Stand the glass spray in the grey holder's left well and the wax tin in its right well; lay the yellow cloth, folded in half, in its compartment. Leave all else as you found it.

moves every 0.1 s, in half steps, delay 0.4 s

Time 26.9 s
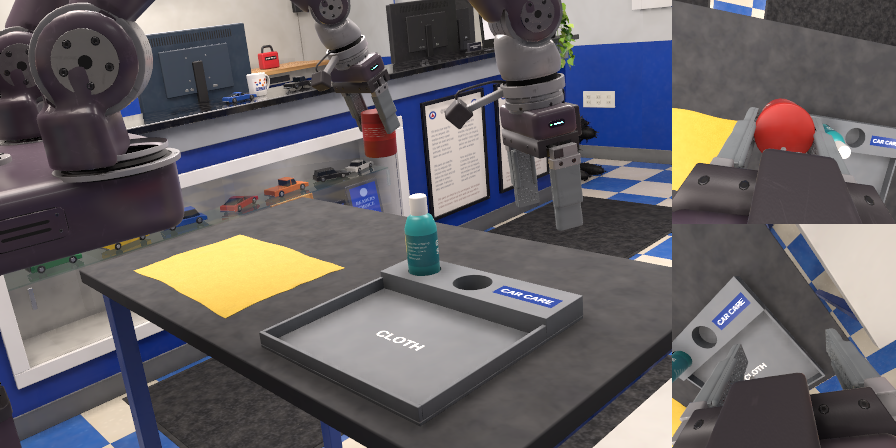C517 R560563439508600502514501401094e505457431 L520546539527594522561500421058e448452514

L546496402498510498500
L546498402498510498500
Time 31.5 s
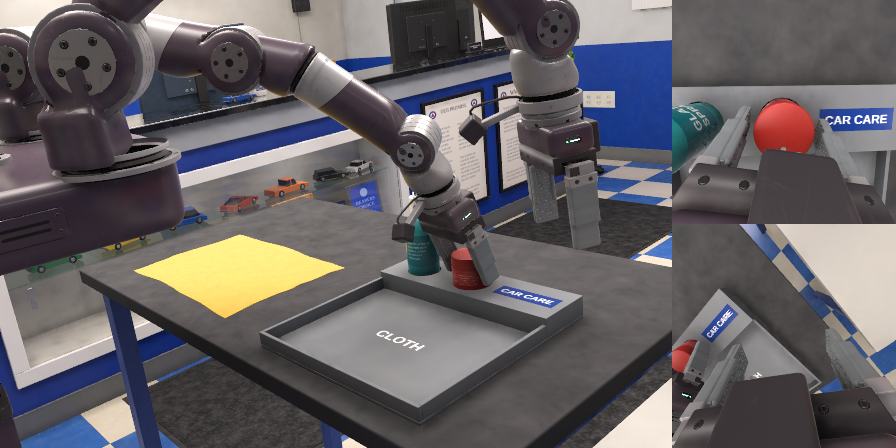C517 R561565437509600502513501401094e506458430 L542597493531594517548500412075e466506491

L483422493
L483404495500500502509
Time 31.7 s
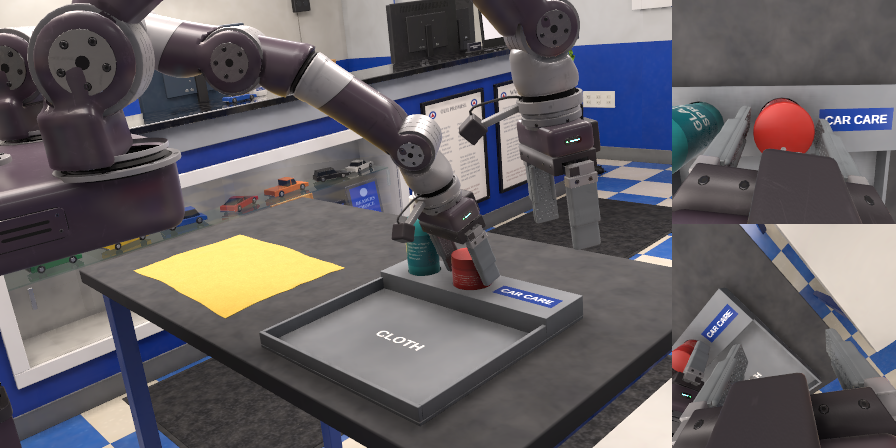C517 R561565437509600502513501401094e506458430 L542595492531594517548500412075e466505491

L488394498
L494396499500500502508
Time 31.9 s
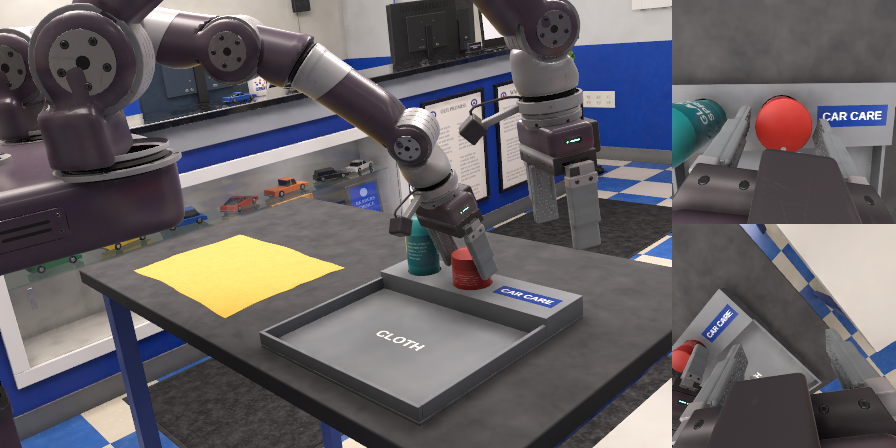C517 R561565437509600502513501401094e506458430 L541589492531594517548500412075e466498490

L496400501
L496416503498500500503
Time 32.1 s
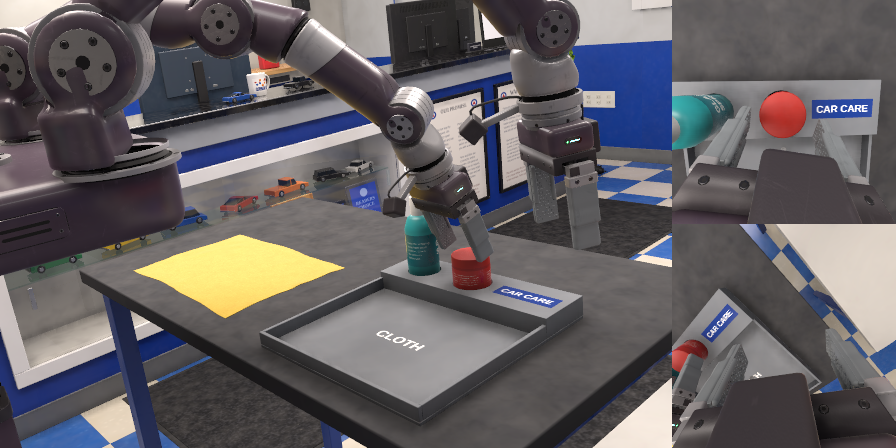C517 R561565437509600502513501401094e506458430 L539579491531594517548500412084e465488490

L496438503
L496464503
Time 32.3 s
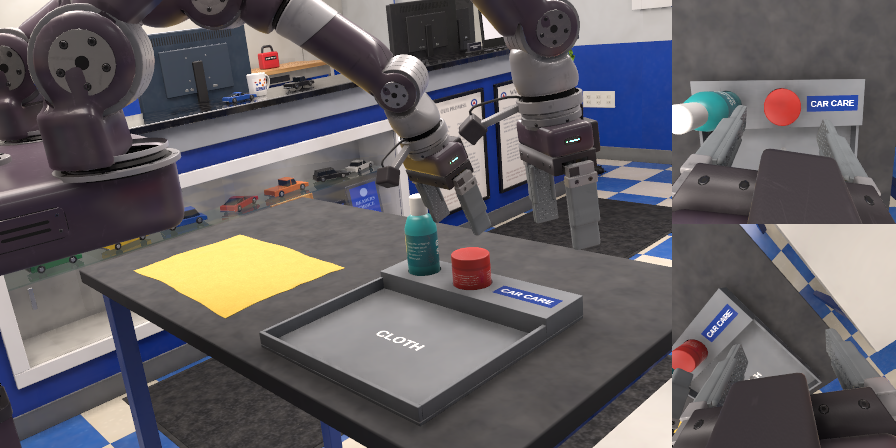C517 R561565437509600502513501401094e506458430 L539571491531594517548500412091e463480490

L496484501
L498494500
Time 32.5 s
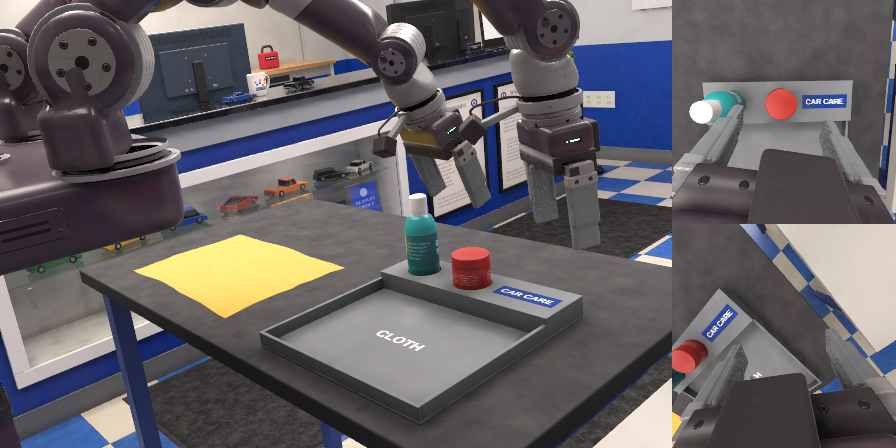C517 R561565437509600502513501401094e506458430 L539560491531594516548499412094e461473490

hold
hold
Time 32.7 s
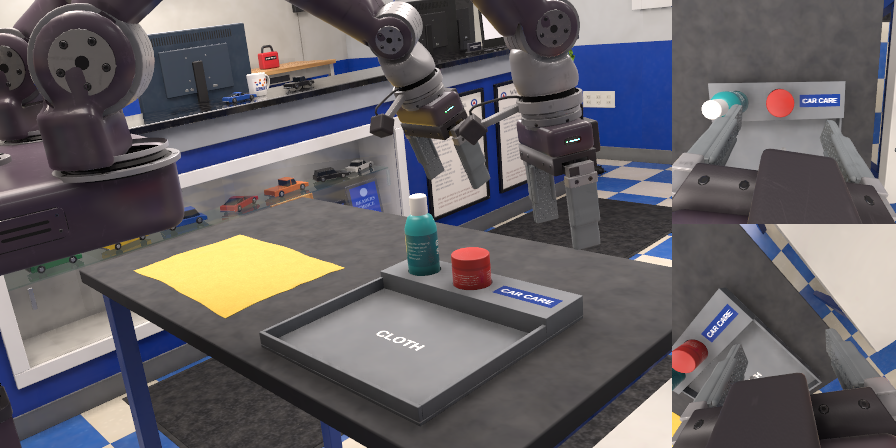C517 R561564437509600502513501401094e506458430 L539557491531594516548499412094e460471491

B500501504
B501503516
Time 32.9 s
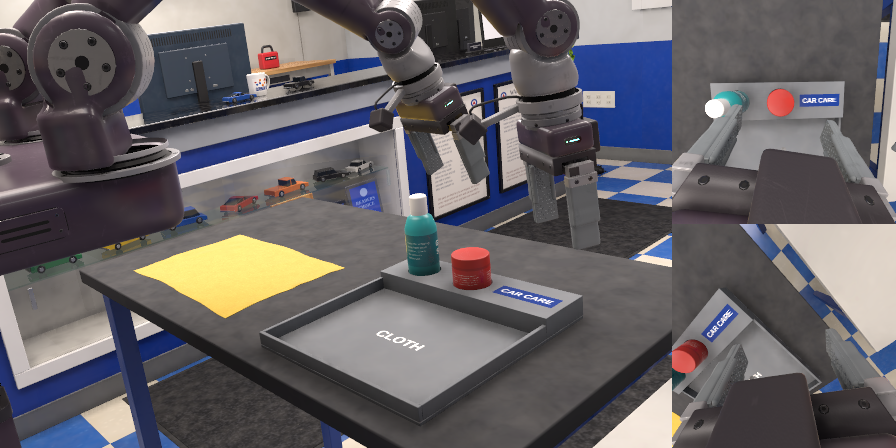C517 R561565437509600502513501401094e506458430 L539557491530594516548499412094e460470491

B502507533
L497498505500500500500 B503510548
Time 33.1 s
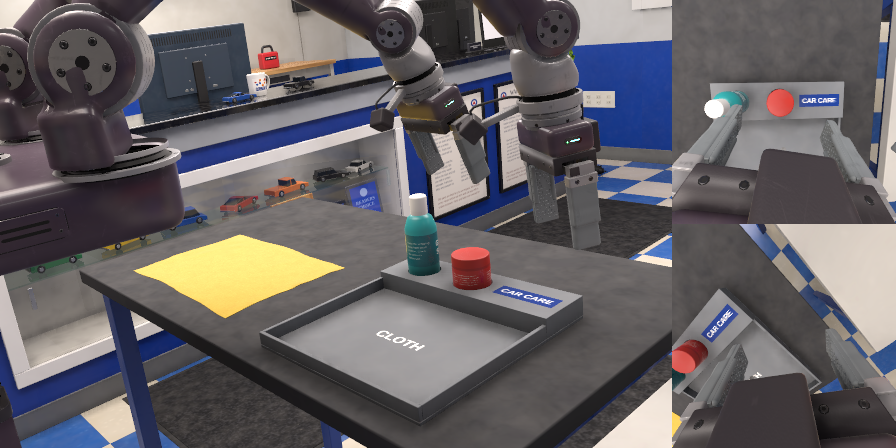C517 R561565437509600502513501401094e506458430 L539557491530594516548499412094e460470491

R497496505498500500500 B504513559
R496496503 B504514566
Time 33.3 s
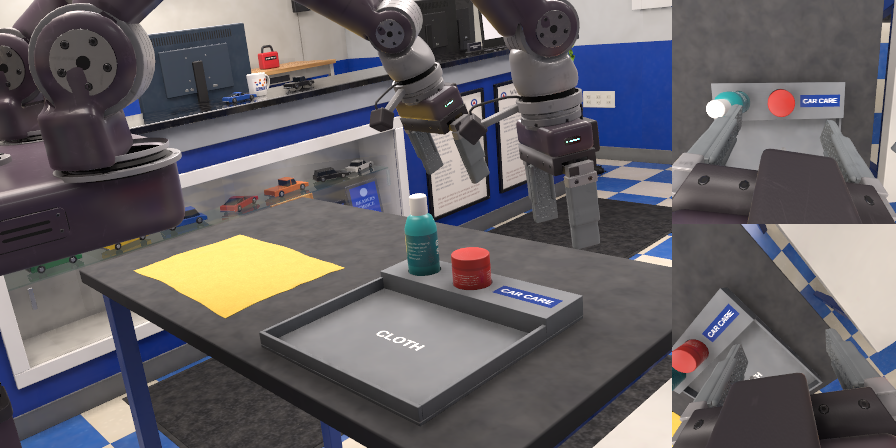C517 R561565440509600502514501401094e506458433 L538557493530594517550500413094e459470492

B504514567
B504513563
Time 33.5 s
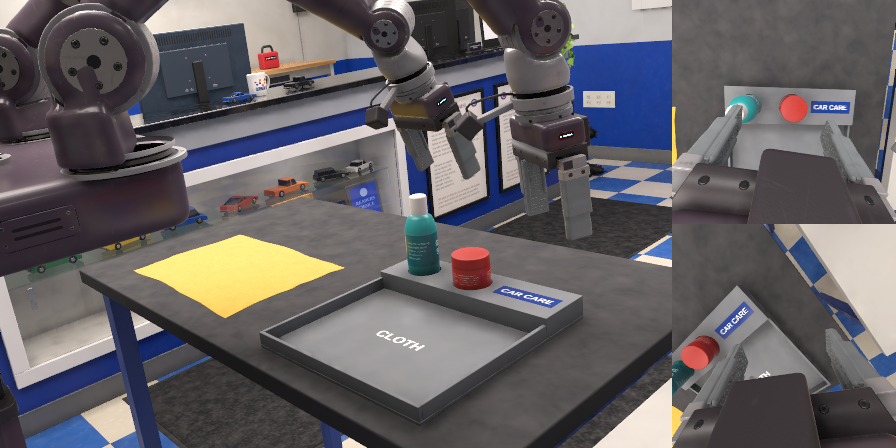C517 R561565454508600503521501402094e507458442 L535557505529594519555500417094e456470498

B503511553
B502508540
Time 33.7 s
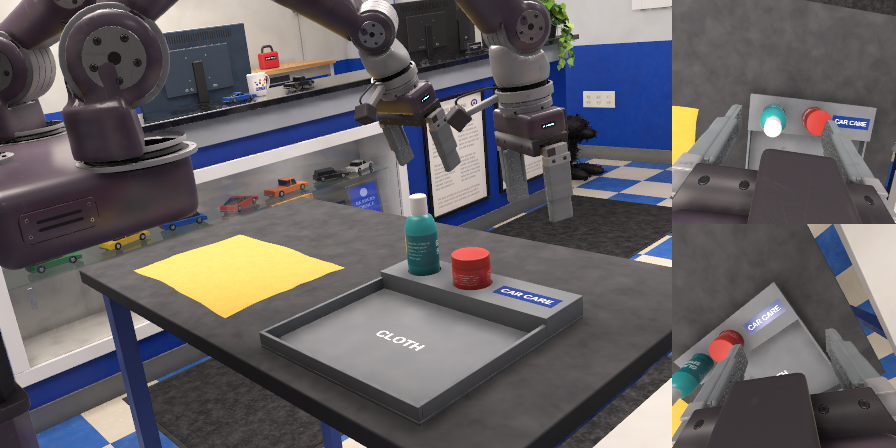C517 R559565478508600503533500406094e506458455 L526557525526594522565500424094e451471506

B501505524
hold
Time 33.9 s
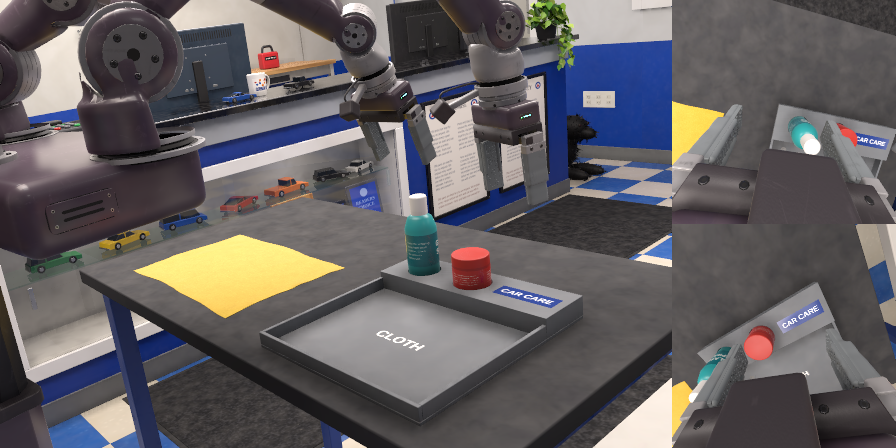C517 R556564491508600503540500408094e505458468 L520557536525594524570499429094e444470513

hold
hold
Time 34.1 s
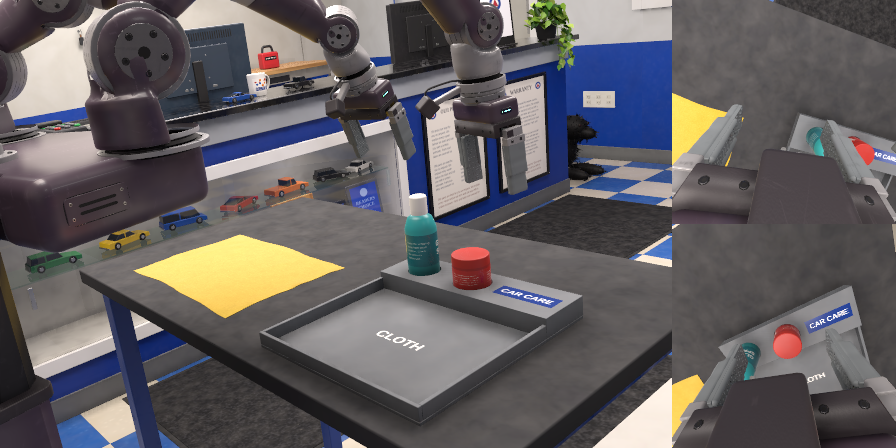C517 R552564504507600504546500411094e503458477 L513557546523594525575499434094e440471518

hold
hold
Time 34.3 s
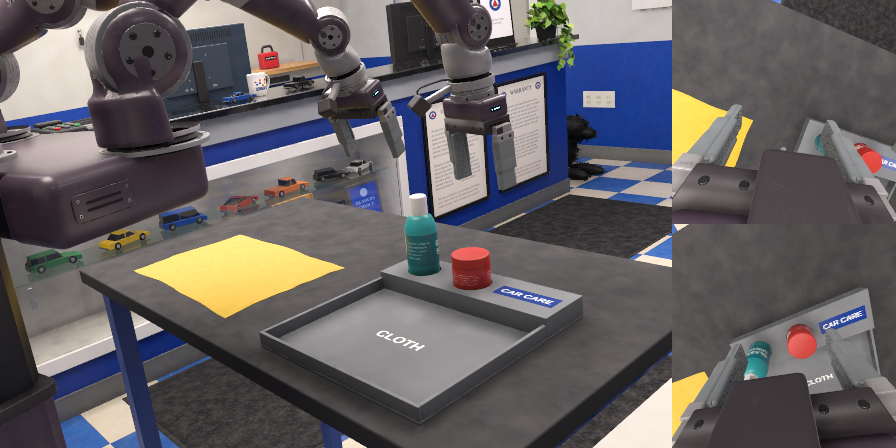C517 R552564505507600504547500412094e503458479 L512557547523594526576499435094e439471519

hold
hold
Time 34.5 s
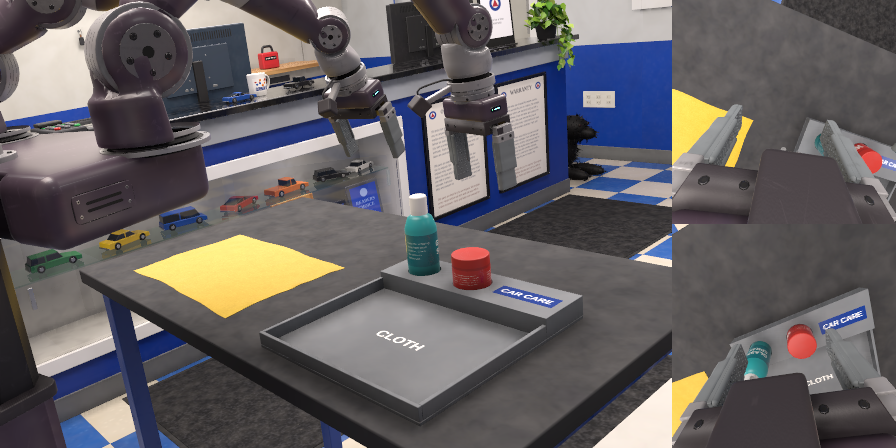C517 R552565504507600504547500412094e503458479 L513557546523594526576500435094e439471519

hold
R481496511 L480506499498502502500
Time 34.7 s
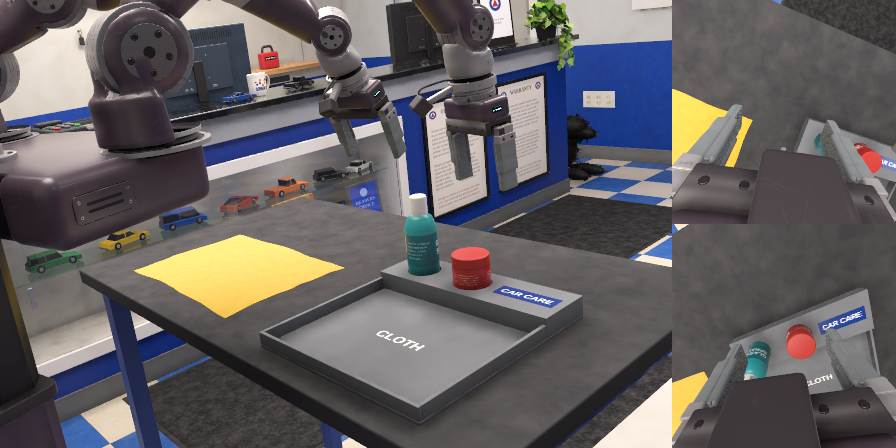C517 R552565504507600504547500412094e503458479 L513557547523594526576500435094e439471519

R462494528500498500500 L458516500496502503494
R439490548498496502500 L430526503495504505500
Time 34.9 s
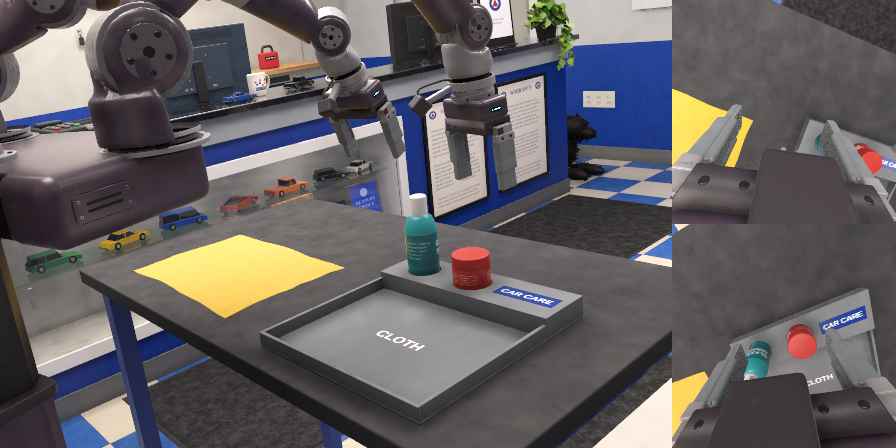C517 R552564505507600504547500412094e503458479 L513557547523594526576500435094e439471519

R420486561498494502500 L411534501493504507490
R413486566498494502500 L401538501493504507500
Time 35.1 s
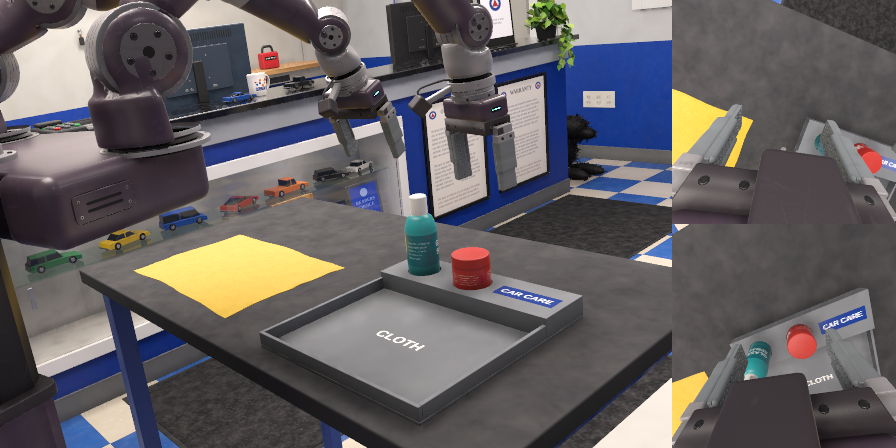C517 R550564506507600504547500412094e502458479 L510558547522594525575500434094e438470519

R411488568498494502500 L399540501493506509496
R411488568499494504500 L397542502491506509500
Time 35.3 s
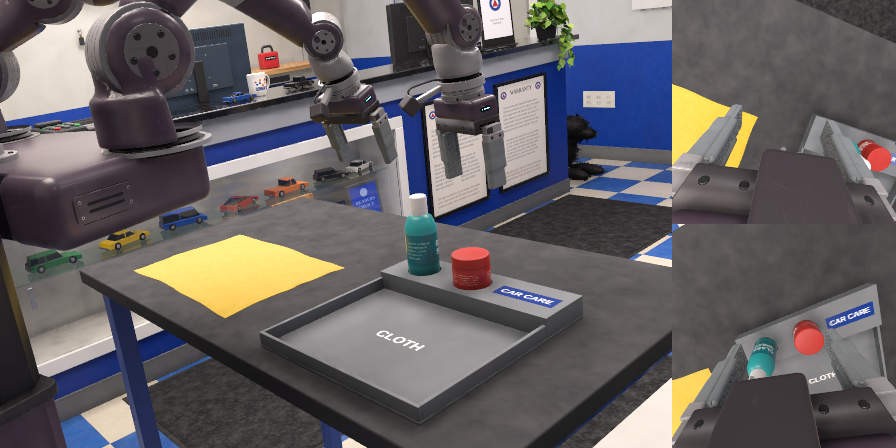C517 R543563512506600504548500412094e499456482 L502561547520595523574500433084e436467520

R412488570501494504500 L397542502491506509495
R410488570501494504500 L397542502491506509500
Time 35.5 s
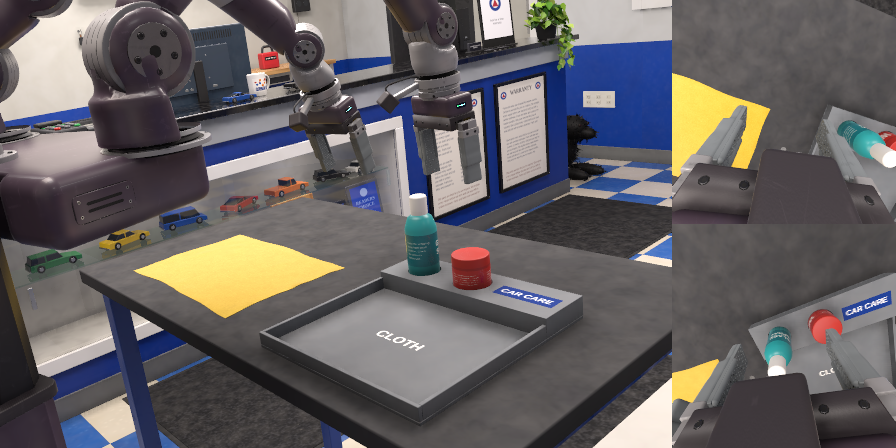C517 R536562517506600503550500413094e494454486 L495565547519596520574500432084e433463521

R409488568499494504500 L399542501491506509496
R409486568499494504500 L399542501491506509500
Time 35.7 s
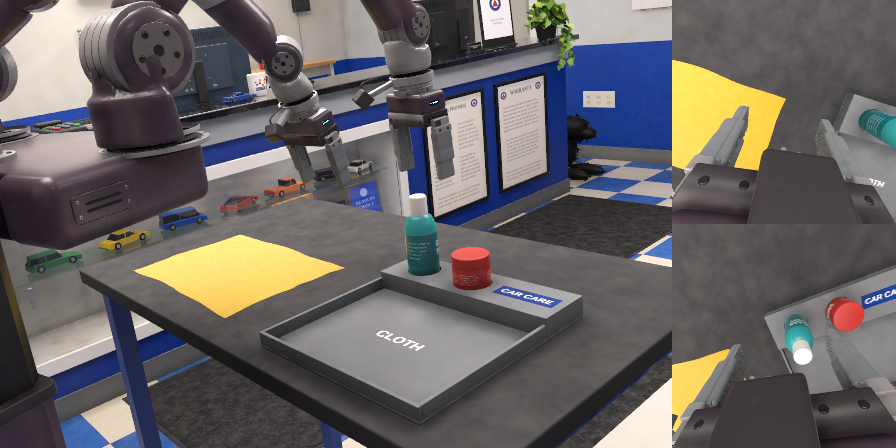C517 R527561524505600502552499414094e489453490 L484569547516597517572500430080e430461523

R410488570499494504500 L397540502493504509496
R410488570501494504500 L397542502494504511500
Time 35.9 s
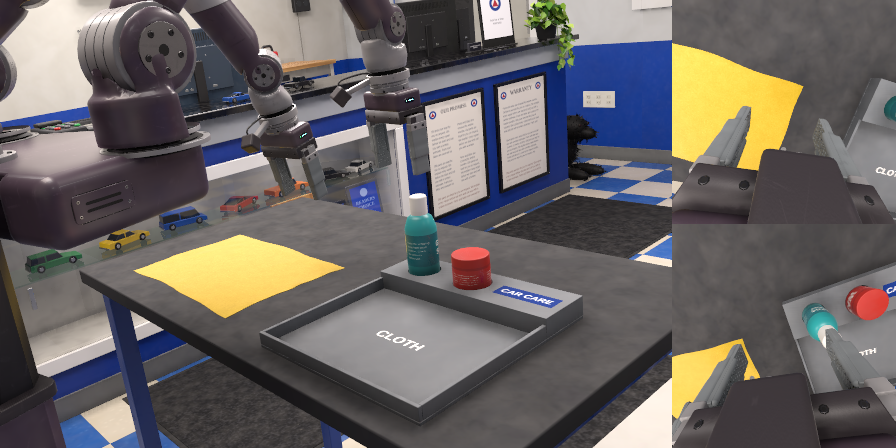C517 R515560534504600502554500416094e484452494 L470575548513598513570500428071e427460526

R410490570501494504500 L397542502491506509496
R411502568499494504500 L399542501491506509500
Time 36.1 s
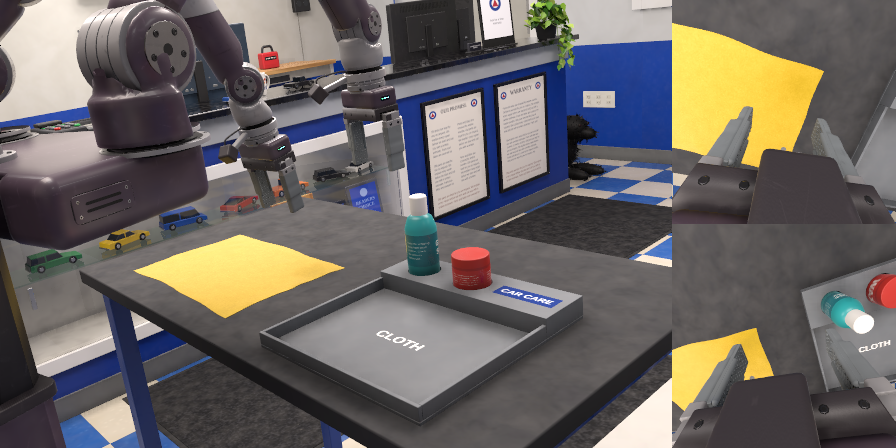C517 R508559539503600501555499417094e479452498 L462578548511599510568500427071e425460528

R413516568499494504490 L403544503493506509497
R421538563500494502500 L413548501493504509500
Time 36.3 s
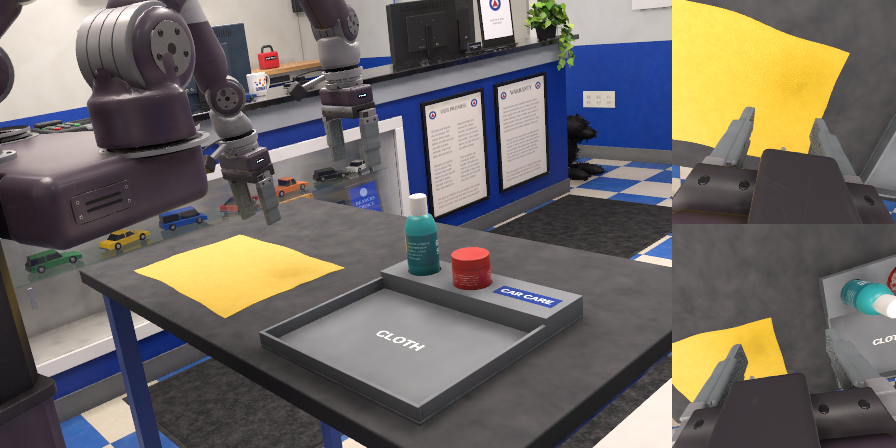C517 R499558547502600501557499418094e473452502 L451583548508599508567501426067e423461531

R428558558500496502481 L425550501495504507500
R439576548502496502500e484540527 L439550501e468550517
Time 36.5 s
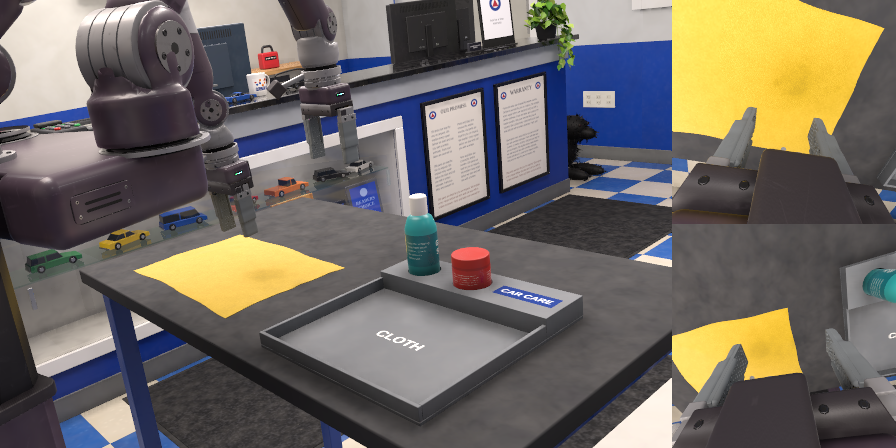C517 R489558554501600500559499419094e469454506 L441587548505600504566500425063e421463536

R448588542502496502491 L452550501
R453594537 L464542499
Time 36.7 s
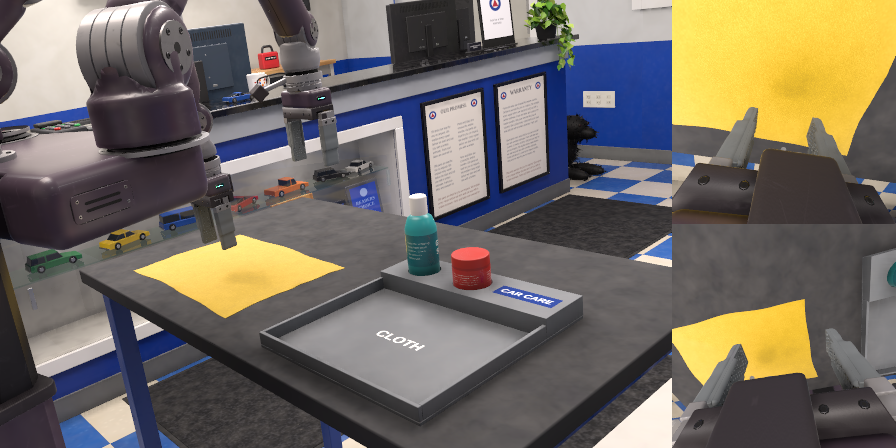C517 R481562561501600499560499420084e464458511 L431593548502600501564500423060e420467541

R455594535502498500494 L476532500
R458588533502496500500 L488516500
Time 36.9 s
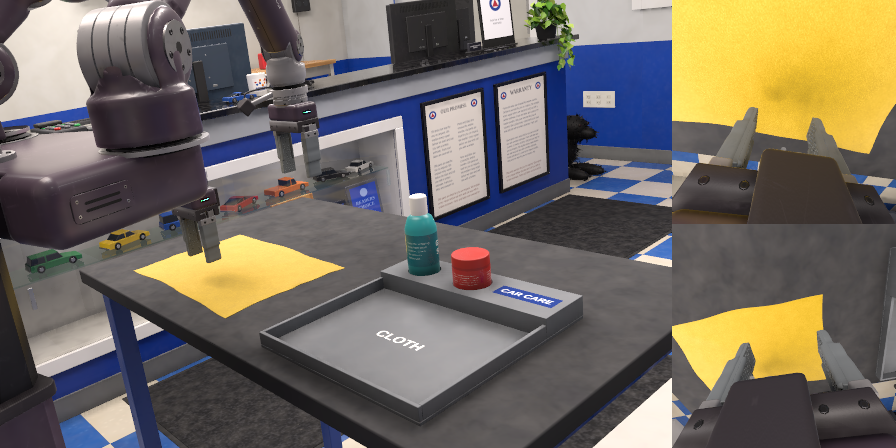C517 R474569566500600500561500421075e461465516 L424599549500600500563500423060e417472543

R462580530
R468572527
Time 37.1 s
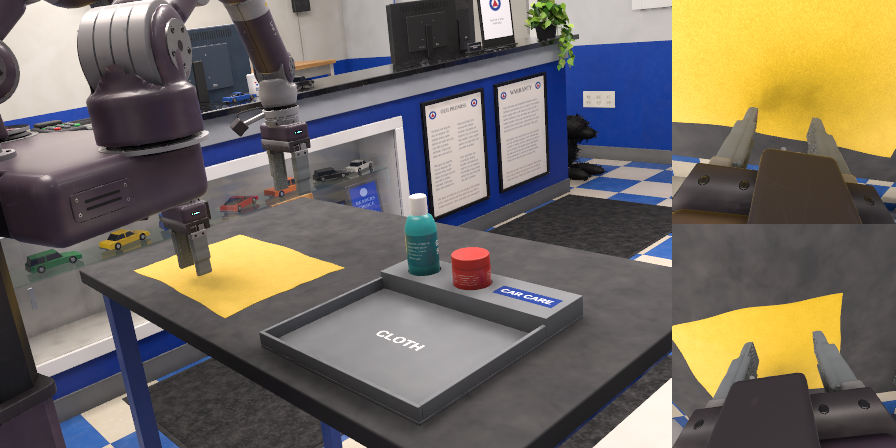C517 R469579570500600499562499422066e459474521 L420604549500600500563500423060e414477543

R471564523
R476552518
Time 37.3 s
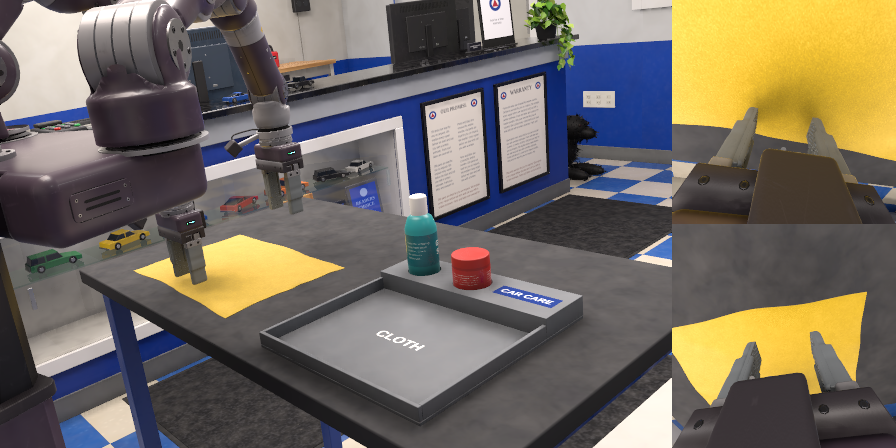C517 R464591575500600499564499423060e456484524 L419606549501600500563500423060e412479543

R482538513
R491522507
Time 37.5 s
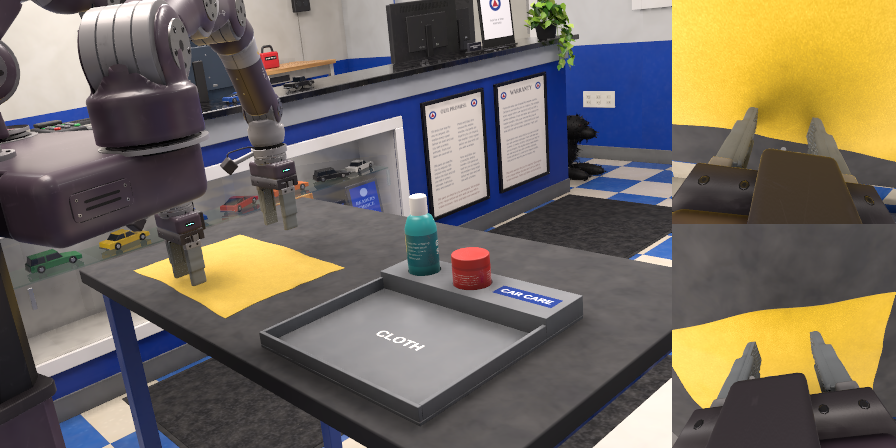C517 R460599578500600499564499423060e454493526 L419606549500600500563500423060e411479542

hold
hold
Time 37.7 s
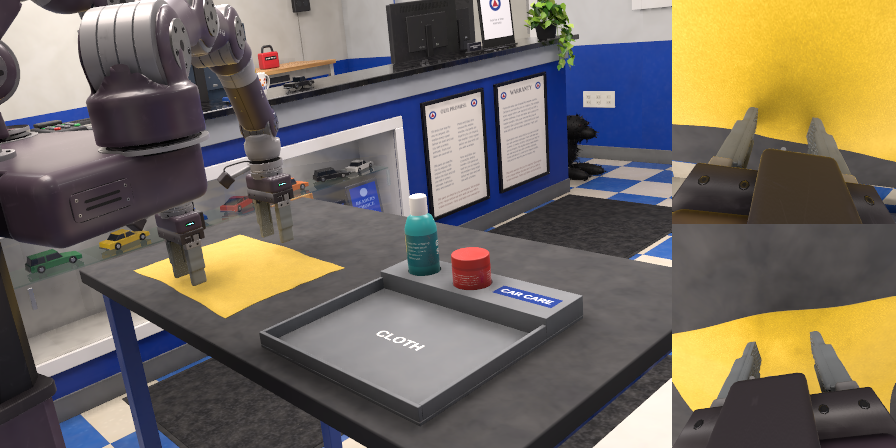C517 R458603579500600499564499423060e452500527 L419606549500600500563500423060e411479542

hold
hold
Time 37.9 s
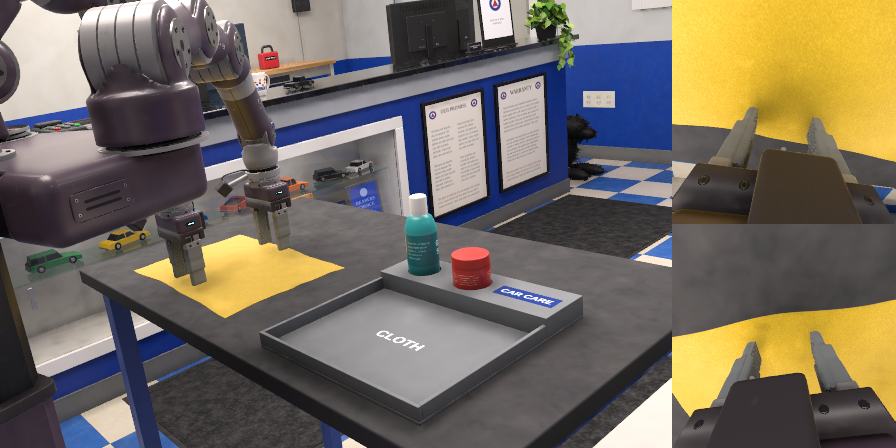C517 R457606580500600499564499423060e452504527 L419606549500600500563500423060e411479542

hold
L501498496
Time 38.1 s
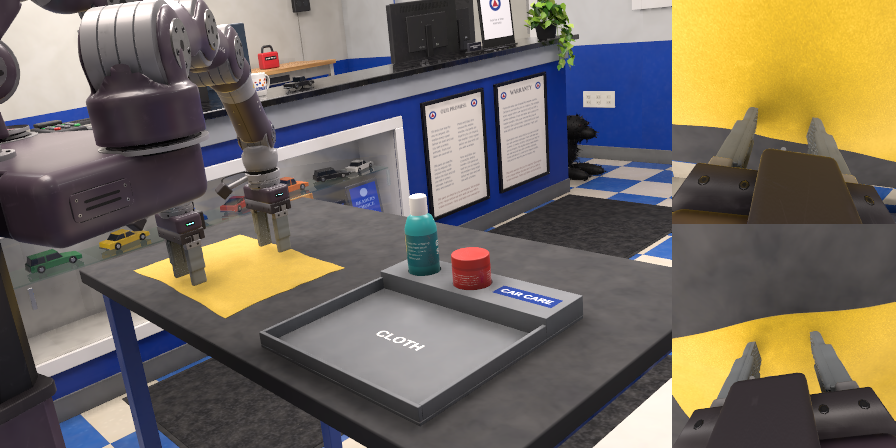C517 R457606580500600500564499423060e452504527 L419606549500600500563500423060e411479542

R501498496 L503500495
hold
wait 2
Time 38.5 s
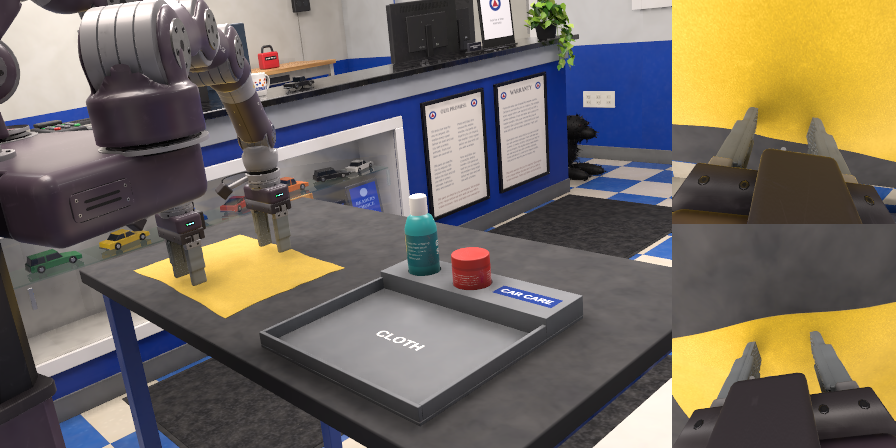C517 R457606580500600500564500423060e452504527 L419606549500600500563500423060e411479542

R500498500
R502506502 L498504498
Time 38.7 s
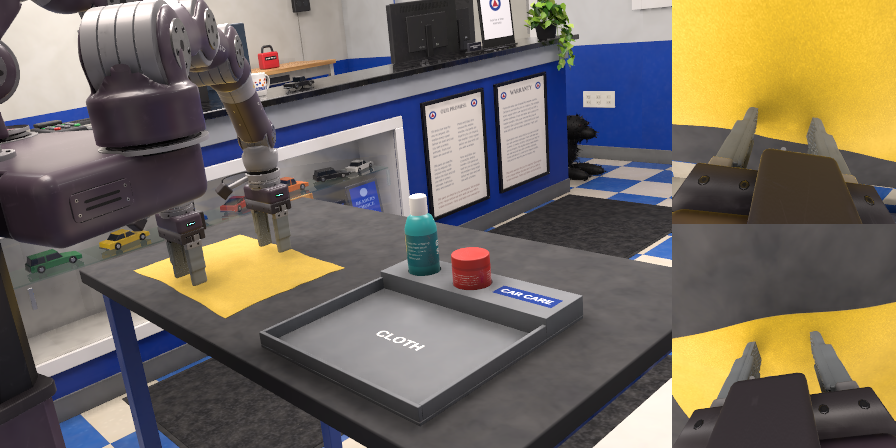C517 R457606580500600500564500423060e452504527 L419606549500600500563500423060e411479542

R504514501502500502500 L496508501
R502518500 L496510501
R500516500 L498512498
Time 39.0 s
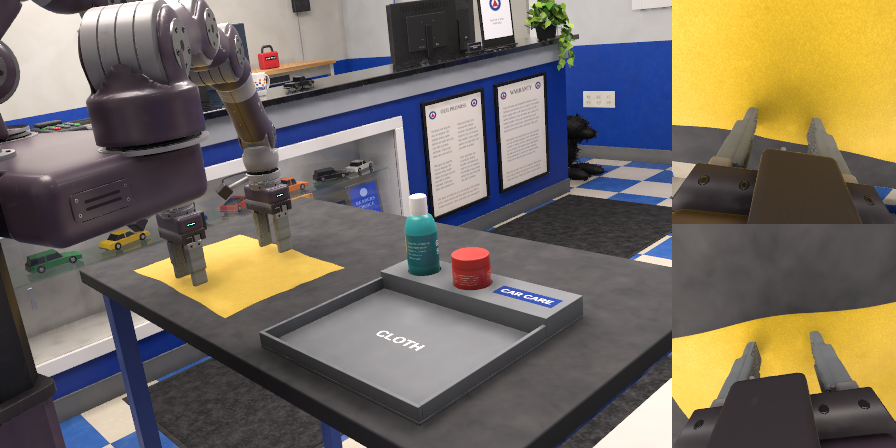C517 R457606580500600500564500423060e452504527 L419606549500600500563500423060e411479542

R499516496 L500510498
R499518496 L500512498
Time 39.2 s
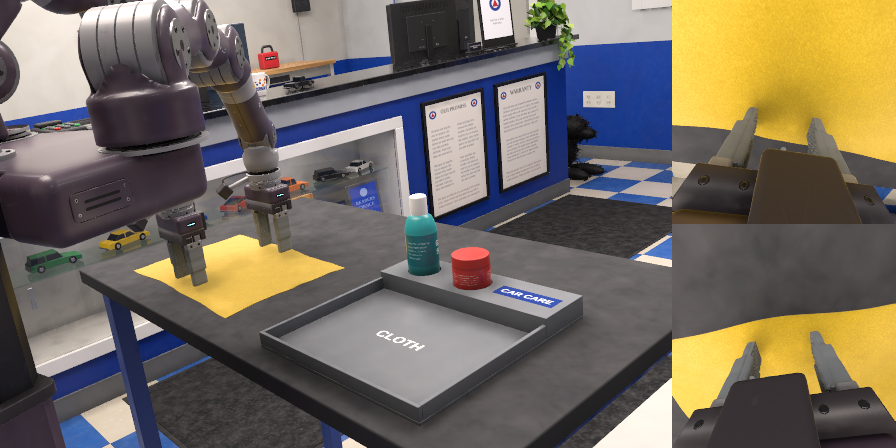C517 R458607581500600500564500423060e452506527 L419607549500600500563500423060e411480542

R499516496
R499514496 L500510498
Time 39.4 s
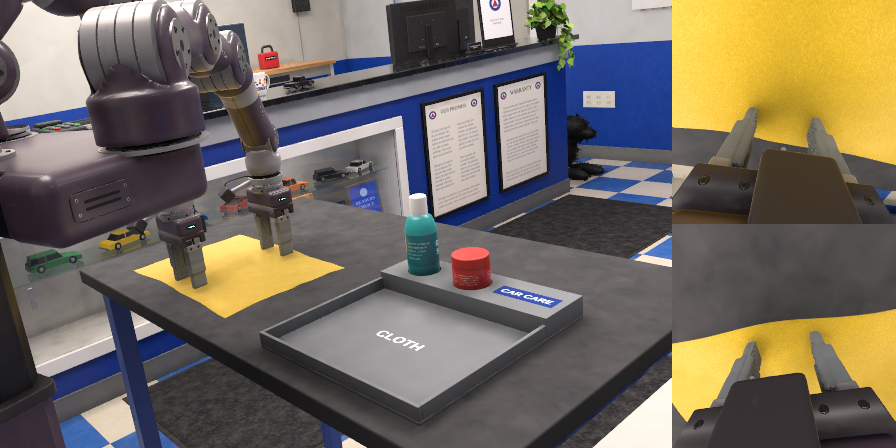C517 R458609581500600500564500423060e452508526 L419608549500600500563500423060e411482542

hold
hold
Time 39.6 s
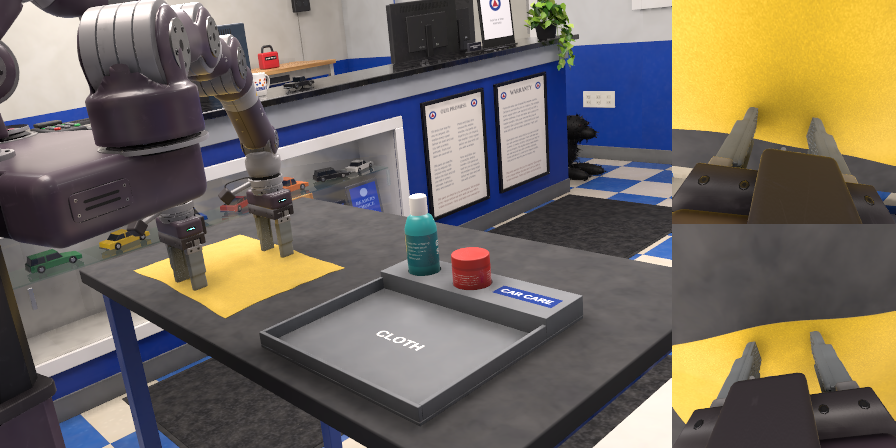C517 R458609581500600501564500423060e452509526 L419608549500600500563500423060e411482542

R499512496500500502500
L500508498498498500500
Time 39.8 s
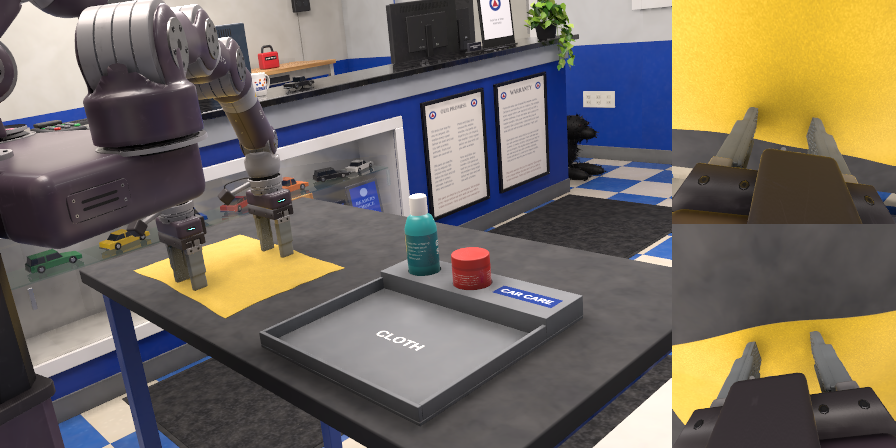C517 R458609581501600500564500423060e452509526 L419608549500600500563500423060e411482543

R499510496498500500490 L500506498498500500490
R499510496498500500490 L500506498500500500490
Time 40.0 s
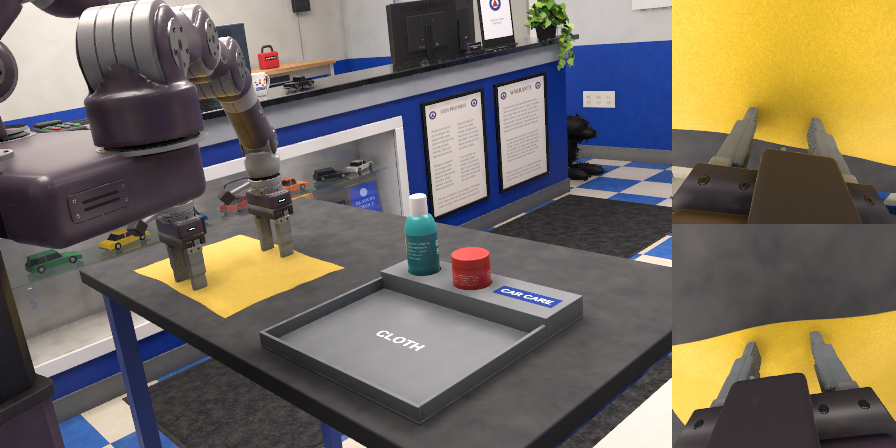C517 R458609581501600500564500423060e452509526 L419608549500600500563500423060e411482543

R499508496500500500490 L500506498500500498490
R501508494500500500490 L500506498500500498490
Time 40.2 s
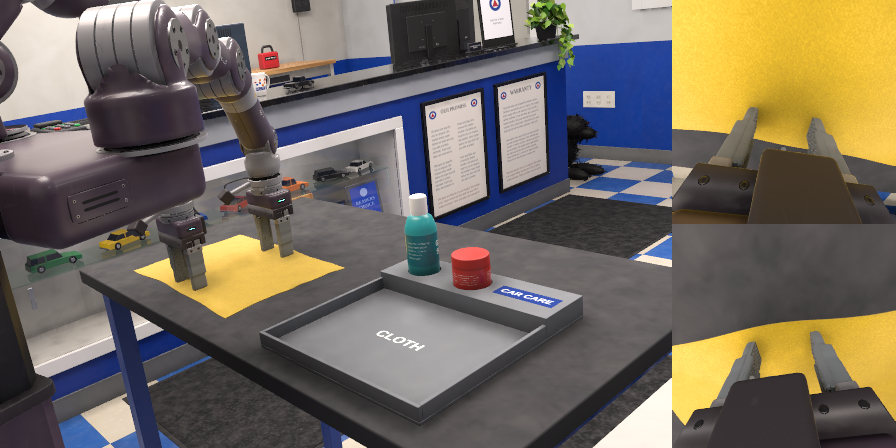C517 R458609581501600500564500423060e452509526 L419608549500600500564500423060e412482543

R501508494498500500490 L500506498500500500490
R501508494498500500490
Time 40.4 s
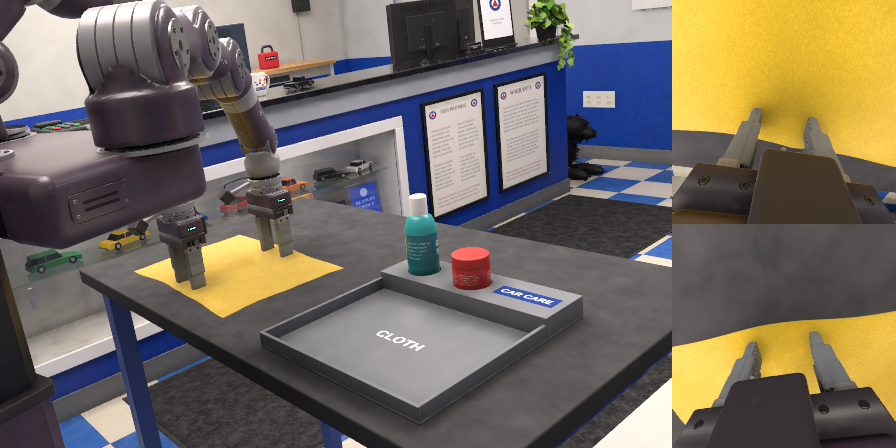C517 R458609581501600500564499423050e452510526 L419608549499600500563500423051e412482544

R501510494500500500490
R501510494500500500490 L499506496500500498490
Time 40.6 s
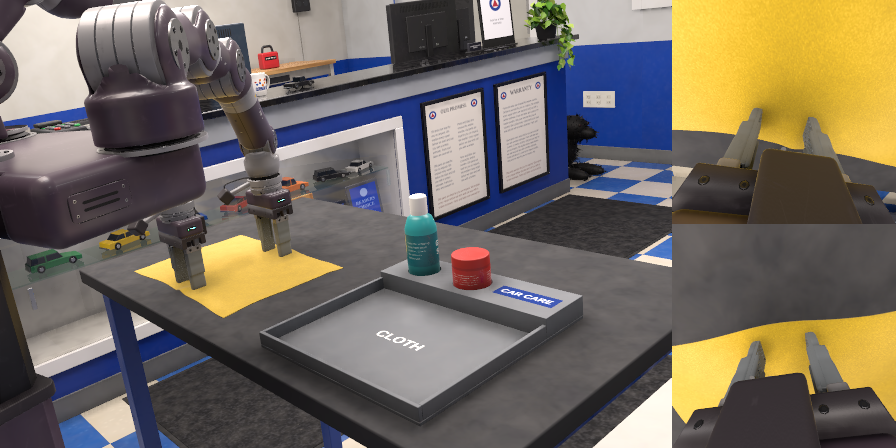C517 R458609581501600500564499423041e452509526 L419608549500600499563500423050e413482544

R501508494498500500490 L499506496500500498490
R499508496498500500490 L499506496500500500490
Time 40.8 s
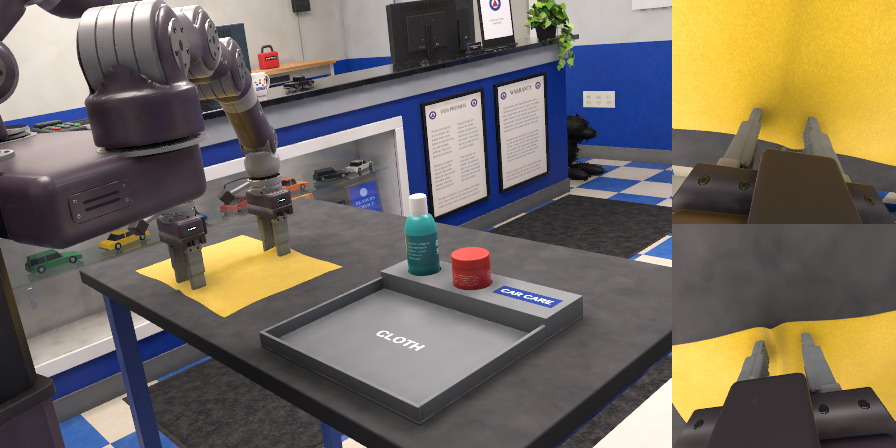C517 R458609581501600500563499423032e452510526 L419608549499600500563500423043e412482544

R499510496 L499506496500498500490
L499506496500500500490
